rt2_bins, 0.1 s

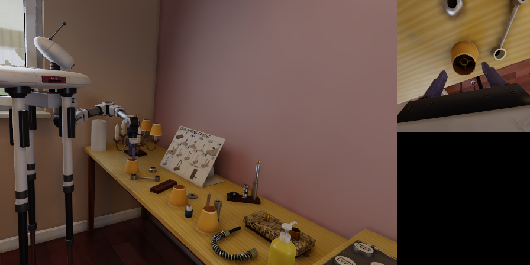R 448 -352 123, 1 -1 -100, -65 -76 0, 82. Base. Camera -954 -1341 637, 92 35 -19, 37 -92 9

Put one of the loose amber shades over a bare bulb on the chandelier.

0 128 128 126 128 128 128 66 128 128 128
